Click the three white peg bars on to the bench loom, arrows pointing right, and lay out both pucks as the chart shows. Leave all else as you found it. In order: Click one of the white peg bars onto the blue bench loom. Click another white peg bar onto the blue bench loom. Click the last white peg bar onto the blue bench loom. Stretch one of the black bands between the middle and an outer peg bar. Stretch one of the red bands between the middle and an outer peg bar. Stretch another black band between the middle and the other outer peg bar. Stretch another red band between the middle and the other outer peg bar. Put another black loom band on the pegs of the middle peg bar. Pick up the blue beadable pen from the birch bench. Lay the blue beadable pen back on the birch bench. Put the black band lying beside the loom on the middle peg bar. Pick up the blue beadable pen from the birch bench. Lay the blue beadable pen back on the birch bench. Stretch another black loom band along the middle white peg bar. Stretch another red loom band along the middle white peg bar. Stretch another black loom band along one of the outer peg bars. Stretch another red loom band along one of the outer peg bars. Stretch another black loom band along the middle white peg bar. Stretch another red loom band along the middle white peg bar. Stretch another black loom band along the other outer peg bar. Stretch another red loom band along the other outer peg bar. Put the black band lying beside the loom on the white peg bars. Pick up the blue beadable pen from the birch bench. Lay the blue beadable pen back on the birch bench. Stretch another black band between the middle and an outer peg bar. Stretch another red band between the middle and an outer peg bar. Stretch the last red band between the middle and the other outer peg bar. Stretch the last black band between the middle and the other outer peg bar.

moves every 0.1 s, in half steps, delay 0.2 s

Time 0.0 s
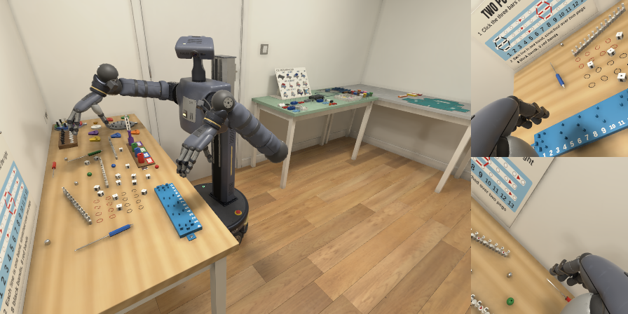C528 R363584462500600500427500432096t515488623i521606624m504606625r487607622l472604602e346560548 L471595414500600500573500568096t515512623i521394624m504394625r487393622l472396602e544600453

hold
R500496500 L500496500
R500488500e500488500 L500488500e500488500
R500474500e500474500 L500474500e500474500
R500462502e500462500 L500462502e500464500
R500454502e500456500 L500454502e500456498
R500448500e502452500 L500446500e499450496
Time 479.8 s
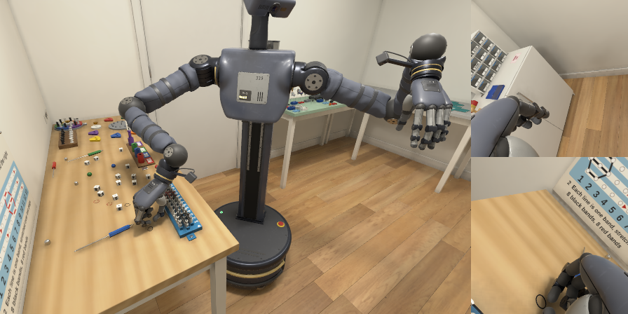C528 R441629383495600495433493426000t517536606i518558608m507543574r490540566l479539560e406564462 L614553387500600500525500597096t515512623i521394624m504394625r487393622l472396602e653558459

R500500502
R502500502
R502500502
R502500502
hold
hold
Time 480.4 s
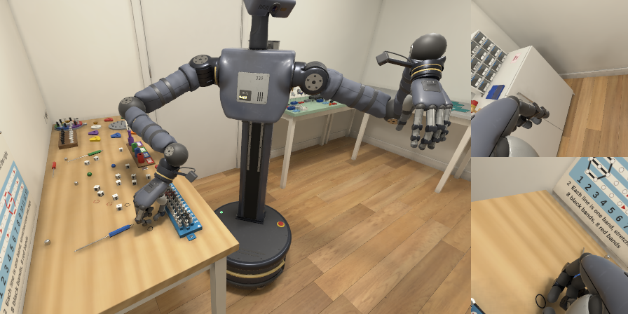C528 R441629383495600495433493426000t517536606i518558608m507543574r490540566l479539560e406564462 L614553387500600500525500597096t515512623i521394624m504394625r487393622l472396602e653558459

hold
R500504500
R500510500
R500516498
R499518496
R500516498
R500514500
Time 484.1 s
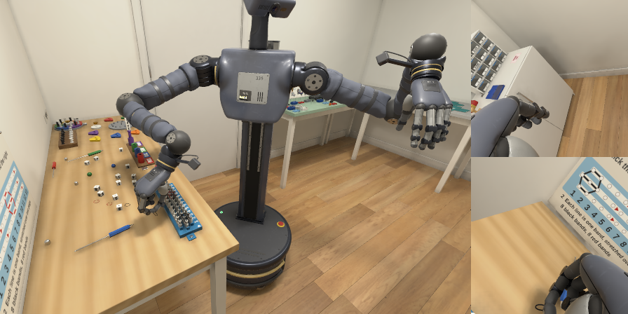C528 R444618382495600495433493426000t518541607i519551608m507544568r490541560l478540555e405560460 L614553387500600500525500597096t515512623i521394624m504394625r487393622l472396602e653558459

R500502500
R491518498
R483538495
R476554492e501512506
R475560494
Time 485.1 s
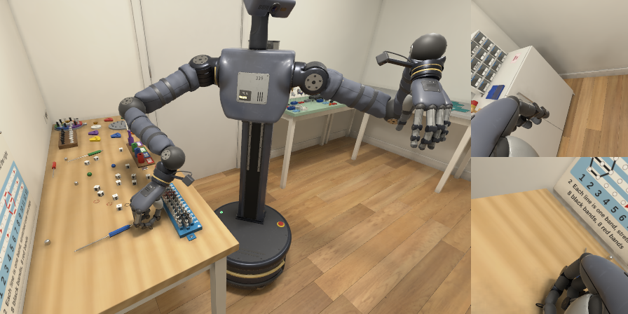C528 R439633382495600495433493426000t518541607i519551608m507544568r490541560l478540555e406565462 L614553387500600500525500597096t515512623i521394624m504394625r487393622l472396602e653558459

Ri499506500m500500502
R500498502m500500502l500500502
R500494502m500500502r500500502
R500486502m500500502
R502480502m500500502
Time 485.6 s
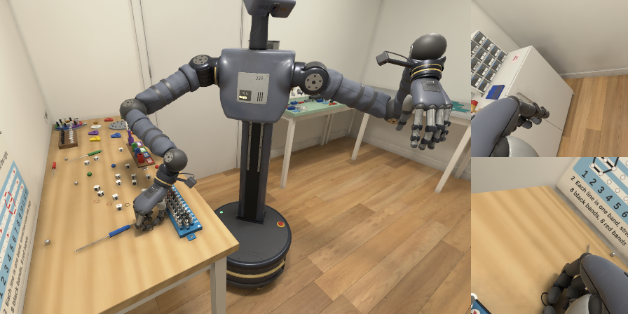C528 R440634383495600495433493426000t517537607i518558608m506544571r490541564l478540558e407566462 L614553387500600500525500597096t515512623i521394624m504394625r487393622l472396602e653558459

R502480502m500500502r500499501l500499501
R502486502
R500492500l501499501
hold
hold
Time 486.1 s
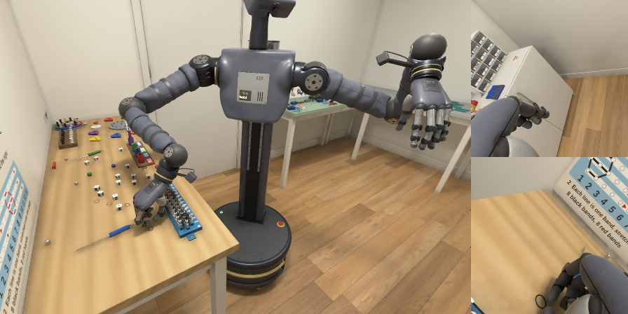C528 R441630383495600495433493426000t517536607i518558608m506543574r490540566l478539559e406565462 L614553387500600500525500597096t515512623i521394624m504394625r487393622l472396602e653558459

hold
R500500502
R502500502
R502500502
R502500502
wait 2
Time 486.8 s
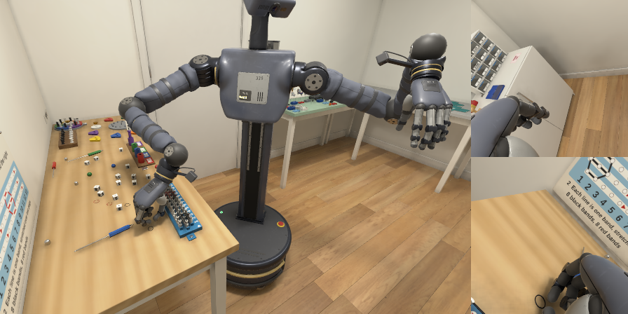C528 R441629383495600495433493426000t517536607i518558608m506543574r490540566l479539559e406565462 L614553387500600500525500597096t515512623i521394624m504394625r487393622l472396602e653558459

hold
R500504500
R500510498
R502516498
R500518498
R500516498
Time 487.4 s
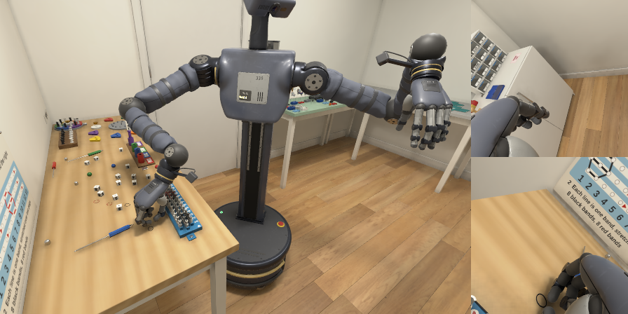C528 R441631383495600495433493426000t517536607i518558608m506543574r490540566l479539559e406566462 L614553387500600500525500597096t515512623i521394624m504394625r487393622l472396602e653558459

R500512500500498498500e500498498
R500510500
R498506500
hold
hold
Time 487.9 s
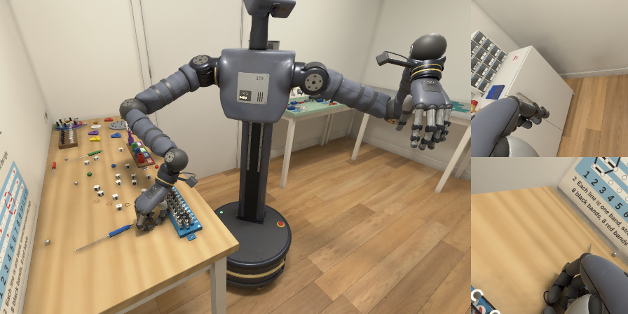C528 R441634383496600495434493426000t517537606i518558608m506543574r490540566l479539559e407566462 L614553387500600500525500597096t515512623i521394624m504394625r487393622l472396602e653558459

hold
R500500500t500502500i501496500
Rt500503500i501495500
Ri501495500
Rt500503500i500495499
Rt500503500i500495499
Rt500503500
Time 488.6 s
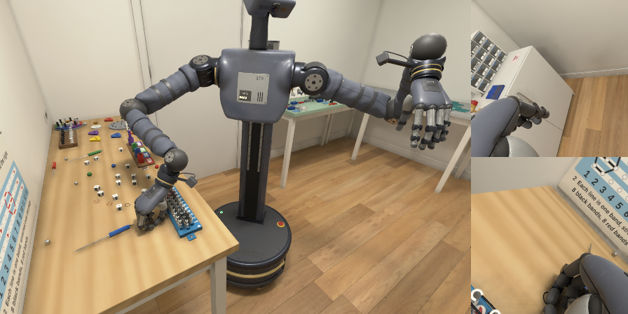C528 R441634383496600495433493426000t518539606i519553608m506543574r490540566l479539559e407566462 L614553387500600500525500597096t515512623i521394624m504394625r487393622l472396602e653558459

Rt500504500i501495499
Rt500505500
hold
Rt500503498i500497497
Rt501505496i501494495m500500497r500500497l500500498
Ri501494496
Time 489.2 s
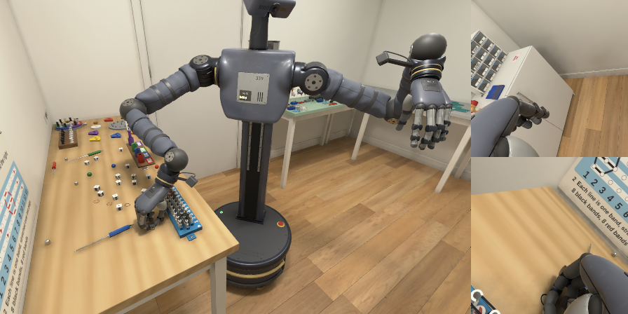C528 R441634383496600495433493426000t517541608i519551609m506543574r490540566l479539559e407566462 L614553387500600500525500597096t515512623i521394624m504394625r487393622l472396602e653558459

Rm500500497r500500497l501500497
Rm500500497r500500497
Rm500500497l501501498
Rm500500497r500500497l500500498
Rm500500497r500500497l500500498
Rm500500497l500500498
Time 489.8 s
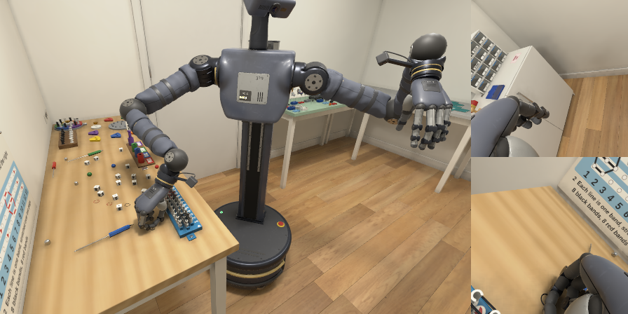C528 R441634383496600495433493426000t518541607i519551608m507544569r491540561l479540556e407566462 L614553387500600500525500597096t515512623i521394624m504394625r487393622l472396602e653558459

R500498500i501495497r499501498
R500492500t500505498m500501499l500501499
R500478500r499502500
R502464500m500500501l500501500
R506450499t500504498
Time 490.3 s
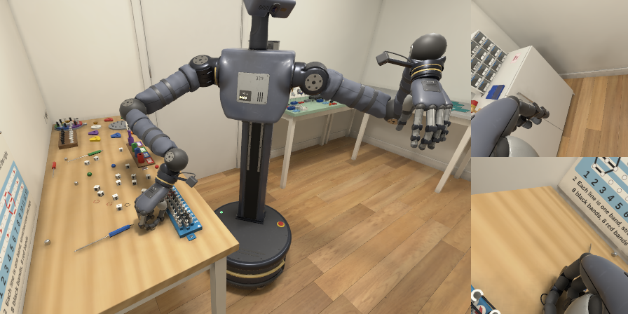C528 R441633383496600495433493426000t517541607i519551608m507544565r490541558l479540553e406565462 L614553387500600500525500597096t515512623i521394624m504394625r487393622l472396602e653558459

R508442499l500500501
R510446498r500500501
R512458498m500500501e500480490
R508478499
Ri501496497
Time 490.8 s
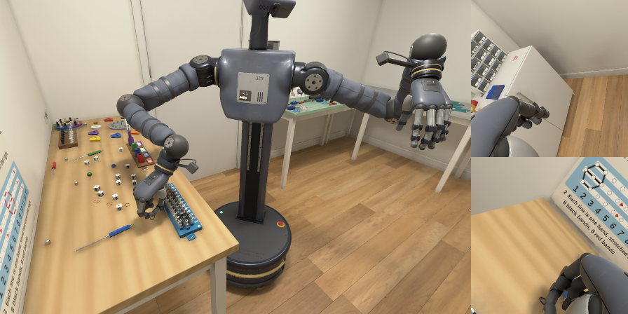C528 R443620383496600495433493426000t517541607i519551609m507544566r490542559l478541554e405560461 L614553387500600500525500597096t515512623i521394624m504394625r487393622l472396602e653558459

hold
hold
R491520498
R480540493
R474556493
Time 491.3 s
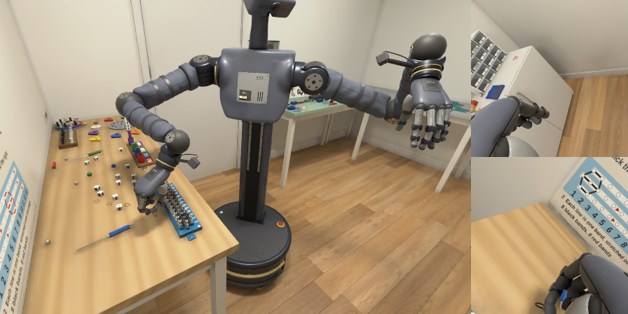C528 R443618382496600495433493426000t517541607i519551608m507544567r490542560l478541554e405560461 L614553387500600500525500597096t515512623i521394624m504394625r487393622l472396602e653558459

R477558494
R490548502
R501528506
R507516507t500502498i500498498m500500502r500500502l501500501
R507512507t500498499i500503499m500499504r500500503l501499504e501498496
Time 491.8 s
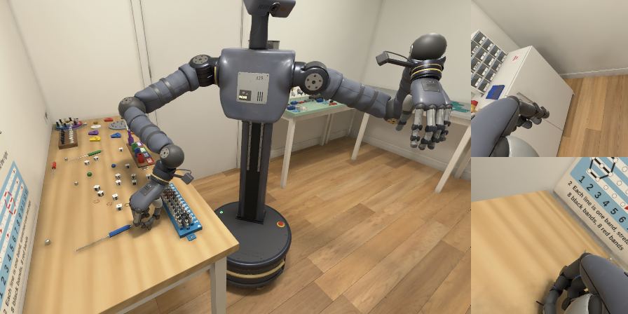C528 R439632381496600495433494426000t517541607i519551608m507544567r490542560l478541554e406565462 L613553387500600500525500597096t515512623i521394624m504394625r487393622l472396602e653558459

R505508505t500495499i499506499m500498504r500501504l500500503e501498496
Rt500495500i499506500m500499504r500500502l500500503
R500498500t500497500r500500502l500500502
R500494500
R500486502m499501501r500499501
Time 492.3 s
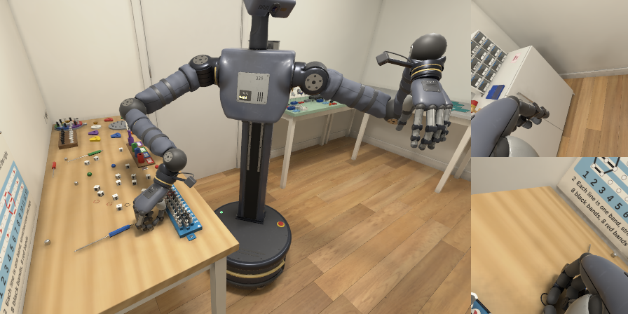C528 R440634383496600495433493426000t517537606i518557608m507542572r490542564l478540558e406566462 L614553387500600500525500597096t515512623i521394624m504394625r487393622l472396602e653558459

R501480504m499501501r500499501l501499501
R503480504
R502484502m500501501r500499501
hold
hold
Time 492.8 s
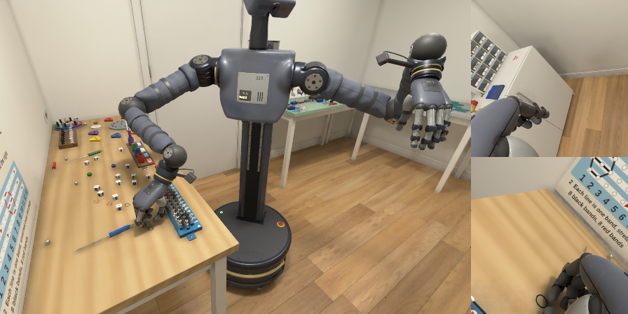C528 R441630383496600495433493426000t517536606i518558608m506543574r490541565l479539560e405564462 L614553387500600500525500597096t515512623i521394624m504394625r487393622l472396602e653558459

hold
R500500502
hold
R502500502
R502500502
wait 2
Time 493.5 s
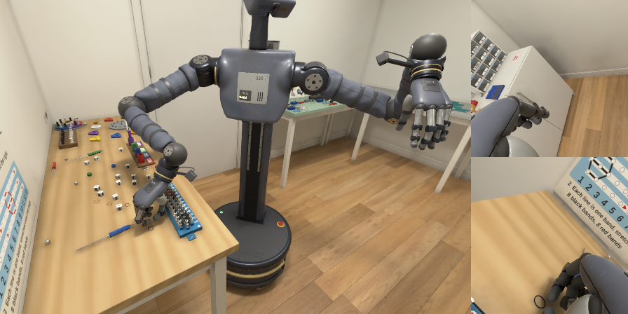C528 R441629383496600495433493426000t517536606i518558608m506544574r490540566l479539560e405564462 L614553387500600500525500597096t515512623i521394624m504394625r487393622l472396602e653558459

hold
R500504500
R500510498500502500500
R499516496
R499518496
R500516498
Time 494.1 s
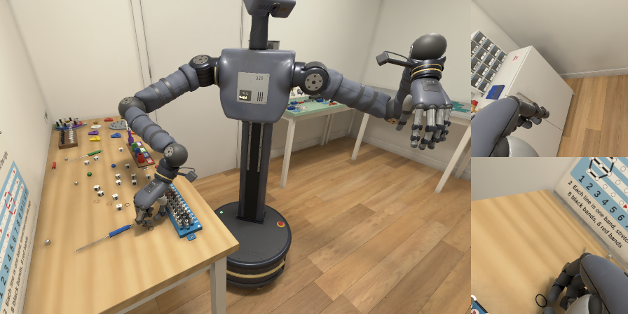C528 R441631383496600495433493426000t517536606i518558608m506544574r490540566l479539560e406565462 L614553387500600500525500597096t515512623i521394624m504394625r487393622l472396602e653558459

R500514500
R500510500
R500506500
R500504500
R500504500500500502500
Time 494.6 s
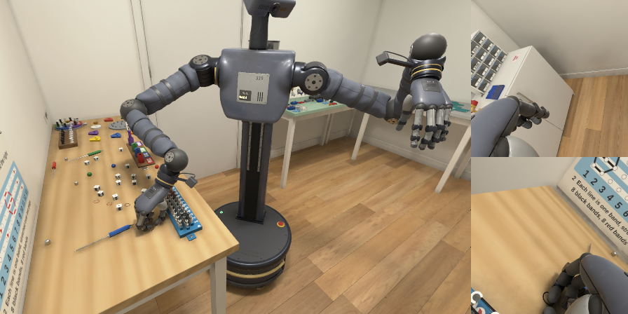C528 R441634383496600495433493426000t517536606i518558608m506544574r490540566l479539560e407567462 L614553387500600500525500597096t515512623i521394624m504394625r487393622l472396602e653558459

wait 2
R498502500t501500501
Rt501500500i500498499
Rt501503499i501496498m500500497r500500497l500500498
hold
R500500500m500500497r500500497l501500497
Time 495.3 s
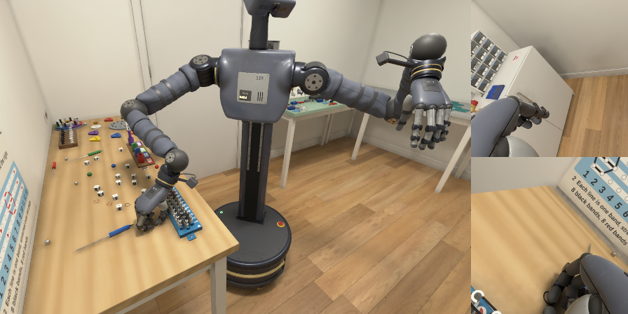C528 R441634383495600495433493426000t518537605i519557607m506544573r490540565l479539559e407567462 L614553387500600500525500597096t515512623i521394624m504394625r487393622l472396602e653558459

Rm500500497r500500497l501501497
Rt500501500i500499500m500500497r500500497
Rt500501500i500499500m500500497r500500497l500500498
Rt499499502i499501502m500500503r500500502l500500502
Rt499503502i500498502m500500506r500500506l500499505
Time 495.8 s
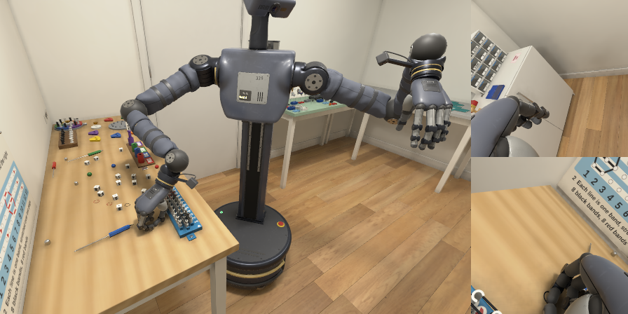C528 R441634383495600495433493426000t518540605i519554606m506544568r490540560l479539555e407567462 L614553387500600500525500597096t515512623i521394624m504394625r487393622l472396602e653558459

Ri500497501
Rt500504500i501496500
R500502498t500505500i500495499
hold
Rt501505499i501495498
Rt501503498i501497498r500500499l500500499
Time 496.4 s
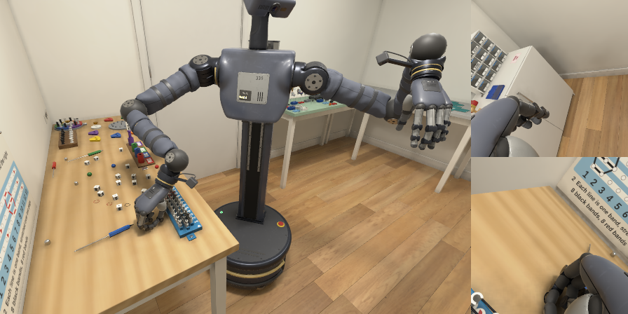C528 R441634383495600495433493426000t517542608i519553609m506544574r490540566l479539560e407567462 L614553387500600500525500597096t515512623i521394624m504394625r487393622l472396602e653558459

R500502500t501505497i501495497m500500497r500500497l500500498
R500500500l501500497
R500494500m500500497r500500497
R500486502t501504497m500500497r500500497l501501497
R500474502m500500497
R502464500m500500497r500501498
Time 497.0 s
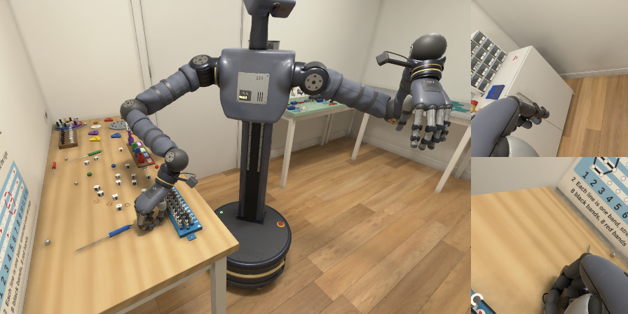C528 R441633383495600495433493426000t517542607i519552609m506544570r490540562l479539557e407566462 L614553387500600500525500597096t515512623i521394624m504394625r487393622l472396602e653558459

R506456499l500501499
R508452499t501504498i501497498
R510454498t501503498
R510462498m500500501
R510474498e499484492
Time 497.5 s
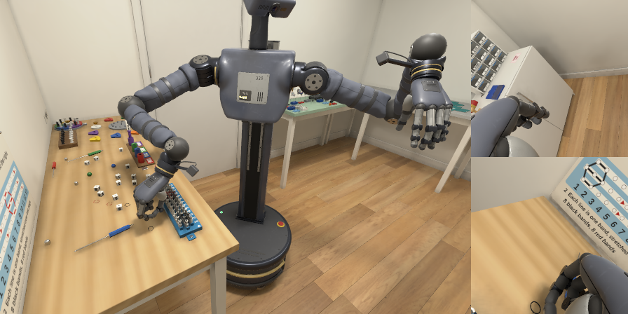C528 R442622382495600495433493426000t517542607i519552608m507544567r490541560l479540555e406562461 L614553387500600500525500597096t515512623i521394624m504394625r487393622l472396602e653558459

Ri500498498
hold
Rt500503498
Rt500502498
R498504500t500501498i501499499l500500501
R498510500t500498499i500502500m500500502r500500502l500500502
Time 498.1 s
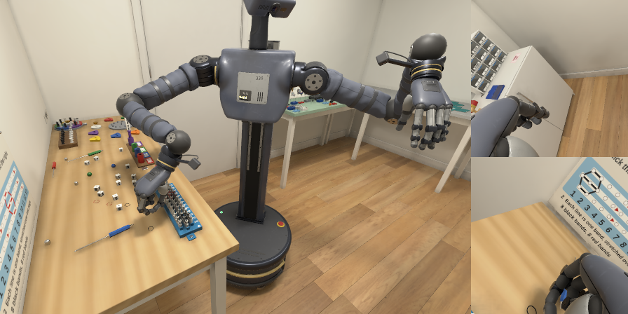C528 R444618382495600495433493426000t517542606i519553608m507544568r490541560l479540555e406560460 L614553387500600500525500597096t515512623i521394624m504394625r487393622l472396602e653558459

R494520501t500494500i499506500m500499504r499501503l500499504
R492530501t500493501i499506501m500500505r499500504l500499504
R490534502t500495501m500499503r500500502
R491534504i500502500m500500502r500500502
R492526501t501500500r500499501
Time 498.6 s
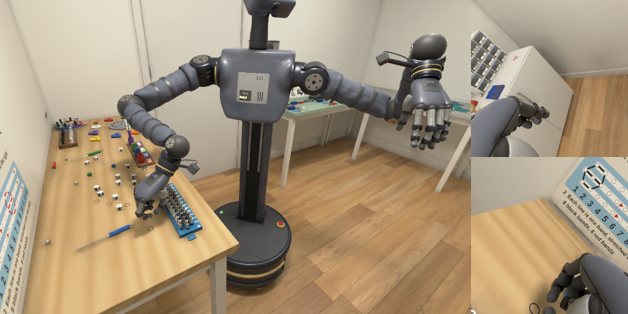C528 R442624382495600495433493426001t517535606i519559608m507543573r490541564l478539559e406563461 L614553387500600500525500597096t515512623i521394624m504394625r487393622l472396602e653558459

R496516501
R500508500t500501500r500499501
R500504502i500499500
R500504502
R503504504t500501500
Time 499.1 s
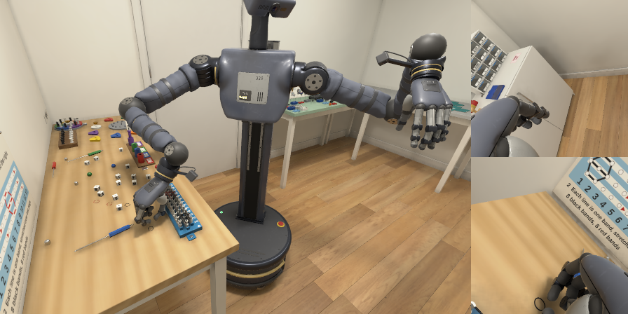C528 R441629383495600495433493426001t517535607i519559608m507543574r490540566l478539559e406565462 L614553387500600500525500597096t515512623i521394624m504394625r487393622l472396602e653558459

R503504504
R502502502i500499500
hold
hold
hold
R498504498
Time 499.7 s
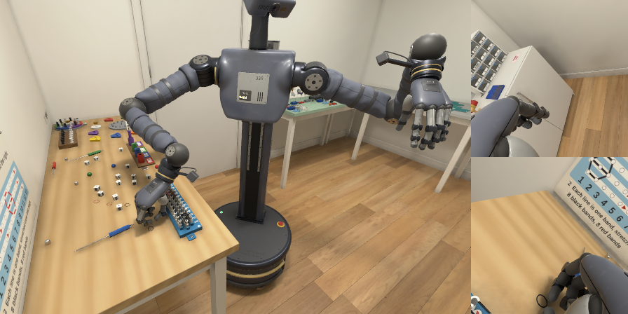C528 R442629383495600495433493426000t517536607i519558608m507543574r490540566l478539559e406565462 L614553387500600500525500597096t515512623i521394624m504394625r487393622l472396602e653558459

R498510498
R498516498
R498518498
R498518498500500498500
R500514500
R500508500
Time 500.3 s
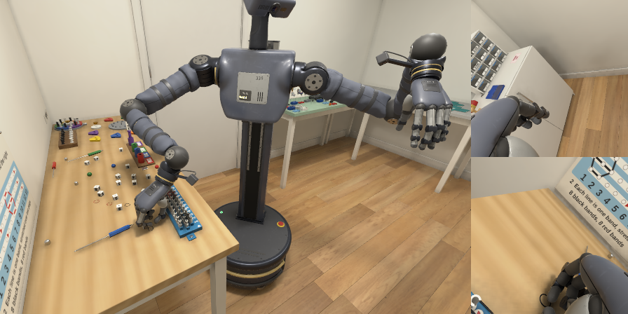C528 R441633383495600495433493426000t517536607i519558608m507543574r490540566l478539559e407567462 L614553387500600500525500597096t515512623i521394624m504394625r487393622l472396602e653558459

R500506500
R498504500
hold
hold
R498502500
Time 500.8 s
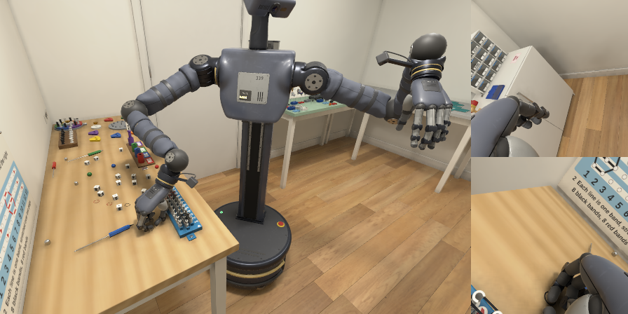C528 R441634383496600495433493426000t517536606i519558608m507543574r490540566l478539559e407568462 L614553387500600500525500597096t515512623i521394624m504394625r487393622l472396602e653558459

Rt500502500i500496500
R498500500t500503500i500495500
Ri500495500
Rt500503501i501496500
Rt500503500i501495499
Rt500504500
R500502500t500504500i500495499
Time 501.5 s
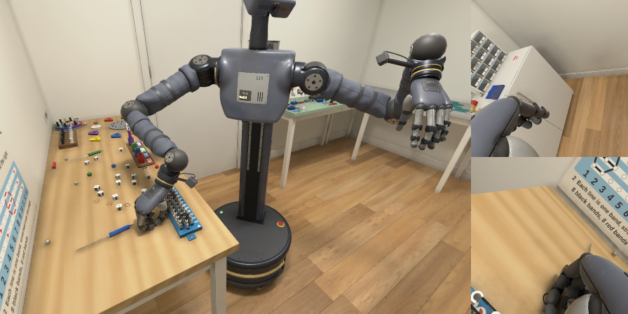C528 R441634383496600495433493426000t517540606i519552608m507543574r490540566l478539559e407567462 L614553387500600500525500597096t515512623i521394624m504394625r487393622l472396602e653558459

Rt500505500
Rt500501499i500498499
Rt501505497i501495496m500500498r500501498l501500499
Rm500500497r500500497l501500497
Rm500500497r500500497
Rm500500497r500500497l500500497
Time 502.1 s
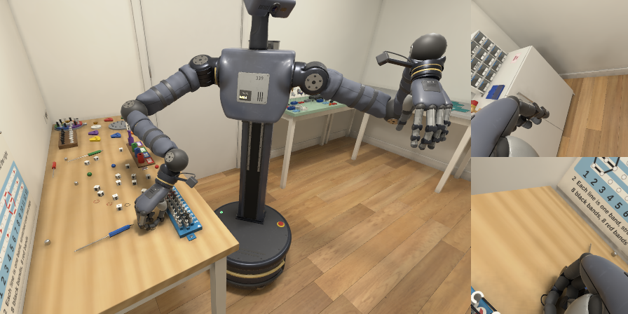C528 R441634383496600495433493426000t517541607i519551608m507543572r490540564l479539558e407567462 L614553387500600500525500597096t515512623i521394624m504394625r487393622l472396602e653558459

Rm500500497r500500497
Rm500500497r500500497l500500498
Rm500500497l501501498
R500498500r500501498e497492496
R500492500t501504498m500501498l500501499
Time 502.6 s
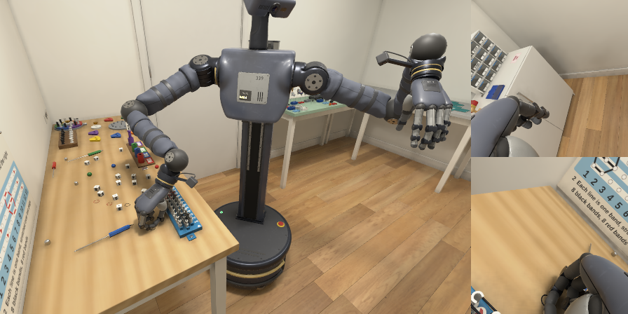C528 R441634383496600495433493426000t517541607i519551608m507543568r490540560l479540554e407567462 L614553387500600500525500597096t515512623i521394624m504394625r487393622l472396602e653558459

R500478500i501496497r500502499
R502466500
R506450499m499500501r500501500
R510442498
R512446498r500500501l500500501
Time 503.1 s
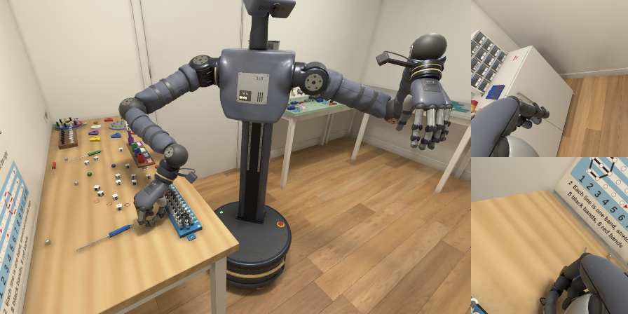C528 R442627383496600495433493426000t517541607i519551608m507544566r490542559l478541553e406564462 L614553387500600500525500597096t515512623i521394624m504394625r487393622l472396602e653558459

R512458498
R506476499
hold
R500500502
hold
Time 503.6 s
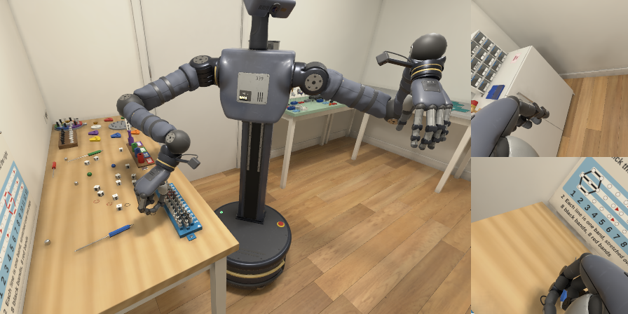C528 R444618382496600495433493426000t517541607i519551608m506544567r490542560l478541554e405561461 L614553387500600500525500597096t515512623i521394624m504394625r487393622l472396602e653558459

hold
R489508508500508500500e498498502
R477516516500516500500e495500507
R462524527500526500500
R452530535500534500500
R446532540500538500500
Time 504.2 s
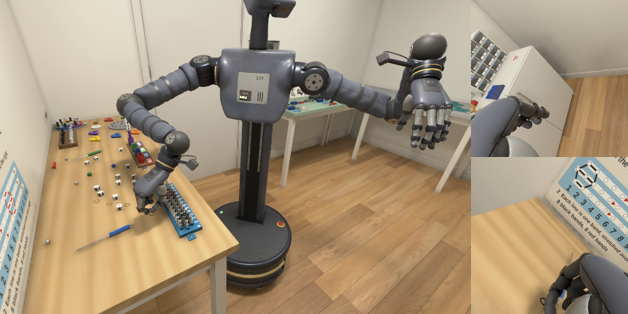C528 R441620385495600495427493432000t517541607i519551608m506544567r490542560l478541554e404562462 L614553387500600500525500597096t515512623i521394624m504394625r487393622l472396602e653558459

R448532540500538500500
R454530537500536502500
R465528531500530502500
R483524519500518500500
R500522512m500500501e504504499
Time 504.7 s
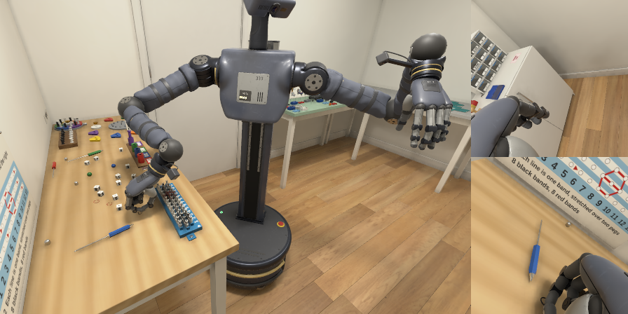C528 R428629395494600497409493459000t517541607i519551608m506544567r490542560l478541554e403566468 L614553387500600500525500597096t515512623i521394624m504394625r487393622l472396602e653558459

R509518506500502500500t500502498i500499498m500500502r500499502l501499501
R509514504t500498499i499503499m500499505r500500502l501498503
R507510503t500496500i499506500m500500505r500500502
Rt500495500i499506500m500500505r500500502l500499503
R502498500t500497500m500500502
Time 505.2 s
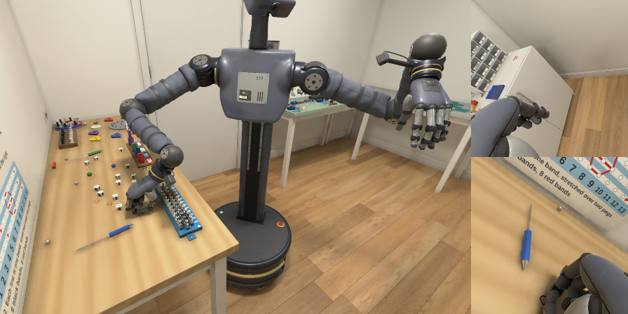C528 R428634397494600497407493465000t517540606i519553608m506543570r490541562l479539556e404568468 L614553387500600500525500597096t515512623i521394624m504394625r487393622l472396602e653558459

R500494500m500500502r500500502l500500502
R502486500r500500502
R502480502
R502480502r500499501
R502486502r500499501
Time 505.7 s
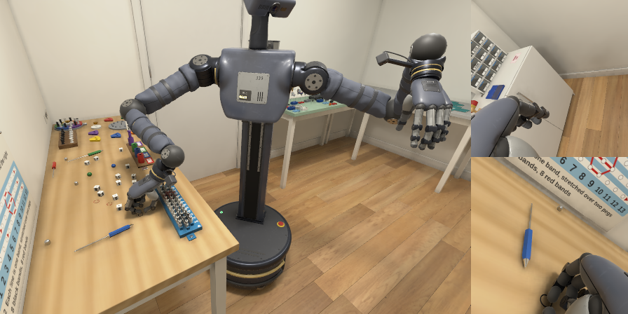C528 R428632397494600497407493464000t517536606i518558608m506544574r490541565l479539559e403567468 L614553387500600500525500597096t515512623i521394624m504394625r487393622l472396602e653558459

R502492500
hold
hold
hold
R500500502500494500500
